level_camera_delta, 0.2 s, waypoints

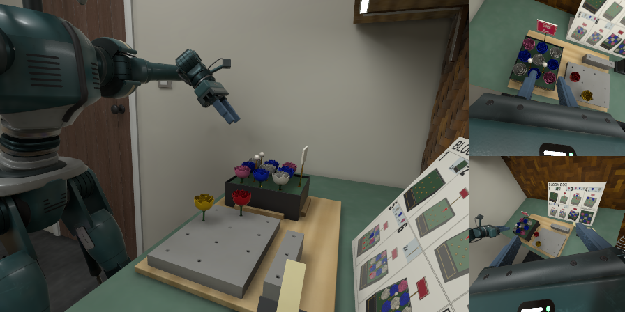R -200 -170 322, 82 50 28, 25 12 -96, 110. L -2 63 744, 65 73 -23, -33 0 -94, 41. Base. Camera 322, 1 23 97, 100 -4 0

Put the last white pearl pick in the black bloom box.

R500500500 L480479507501500501540 B500500500
